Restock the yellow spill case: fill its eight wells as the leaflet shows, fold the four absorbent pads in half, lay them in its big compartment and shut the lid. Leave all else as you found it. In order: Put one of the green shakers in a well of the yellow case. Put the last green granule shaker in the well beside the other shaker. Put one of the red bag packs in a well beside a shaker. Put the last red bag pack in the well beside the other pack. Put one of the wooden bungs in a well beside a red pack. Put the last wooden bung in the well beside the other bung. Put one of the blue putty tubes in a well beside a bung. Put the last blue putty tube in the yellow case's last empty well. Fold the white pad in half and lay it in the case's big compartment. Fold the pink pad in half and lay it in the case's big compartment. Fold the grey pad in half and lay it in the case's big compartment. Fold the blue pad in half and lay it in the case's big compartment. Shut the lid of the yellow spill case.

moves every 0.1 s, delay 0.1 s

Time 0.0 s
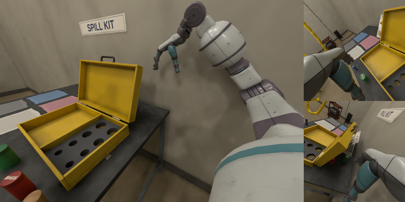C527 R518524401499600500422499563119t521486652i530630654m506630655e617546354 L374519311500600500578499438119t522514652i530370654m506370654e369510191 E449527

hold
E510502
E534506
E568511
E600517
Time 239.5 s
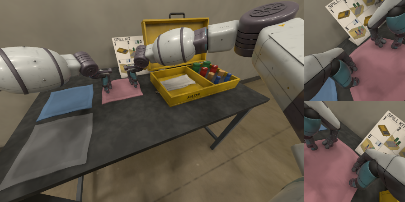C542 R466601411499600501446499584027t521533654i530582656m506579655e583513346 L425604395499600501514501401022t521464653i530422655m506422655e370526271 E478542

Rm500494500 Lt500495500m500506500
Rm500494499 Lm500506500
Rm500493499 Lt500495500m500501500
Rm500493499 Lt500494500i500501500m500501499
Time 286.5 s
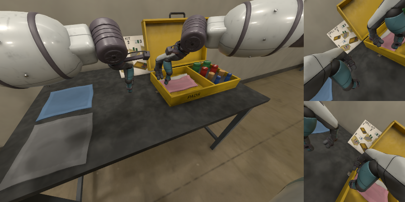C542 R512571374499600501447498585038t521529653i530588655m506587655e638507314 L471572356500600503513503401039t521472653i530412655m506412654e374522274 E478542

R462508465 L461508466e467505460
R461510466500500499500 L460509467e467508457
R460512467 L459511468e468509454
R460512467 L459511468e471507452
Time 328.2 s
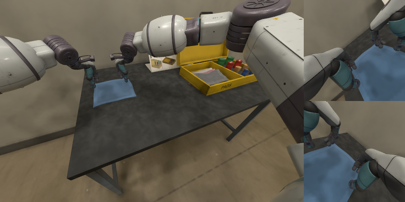C542 R452587407499600501442499581038t521529653i530587654m506587654e574510347 L411587388500600502520502402039t521472653i530412655m506412655e361531259 E478542

hold
hold
R500505500
R502510500
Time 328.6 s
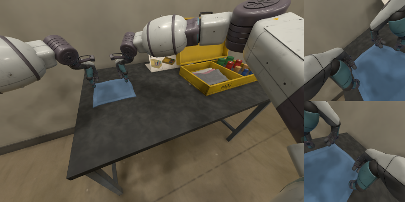C542 R452587407499600501442499581038t521529653i530587654m506587654e575510347 L411587388500600502521502402039t521472653i530412655m506412655e361531259 E478542

R503515501
R503518501
R503519501
R503518501
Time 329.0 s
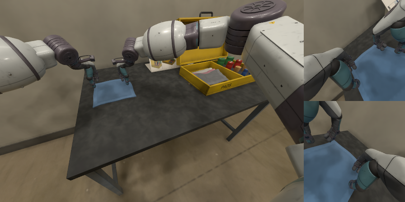C542 R453593407499600501442499581038t521529653i530587654m506587654e574512347 L411587388500600502520502402039t521472653i530412655m506412655e361531259 E478542

R502514501500499500500
R501511500
R500507500
R500506500
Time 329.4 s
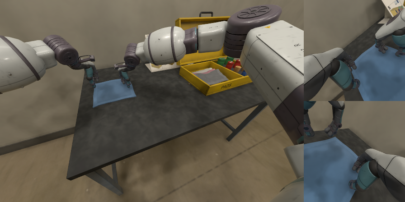C542 R453599408499600501441499581038t521529653i530587654m506587654e575515347 L411587388500600502520502402039t521472653i530412655m506412655e361531259 E478542

hold
hold
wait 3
R501500500
hold
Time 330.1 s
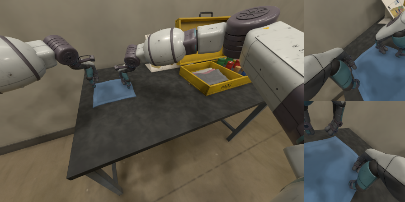C542 R453600408499600501441499581038t521529653i530587654m506587654e574515348 L411587388500600502520502402039t521472653i530412655m506412655e361531259 E478542

R501500500
hold
hold
R500501500
R500502500
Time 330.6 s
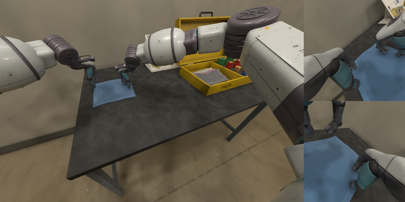C542 R454600408499600501441499581038t521529653i530587654m506587654e575515348 L411587388500600502520502402039t521472653i530412655m506412655e361531259 E478542

R500503500
R500504500
R500504500
R500504500
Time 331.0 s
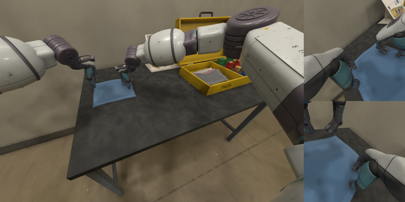C542 R454601408499600501441499581038t521529653i530587654m506587654e575516348 L411587388500600502520502402039t521472653i530412655m506412655e361531259 E478542

hold
R500504500t500499500
Rm500501501
Rt500499501
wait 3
Rt500504500i500498500m500497500
Rt500506500i500496500m500495500
hold
Rt500504499i500495500m500494500
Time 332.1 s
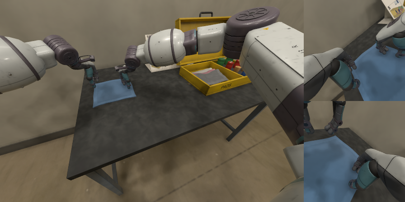C542 R454601408499600501441499581035t521530654i530586655m506585655e574516348 L411587388500600502520502402039t521472653i530412655m506412655e361531259 E478542

Rt500502499i500495500m500494500
Ri500495500m500494500
Ri500494500m500494500
Ri500494500m500499499
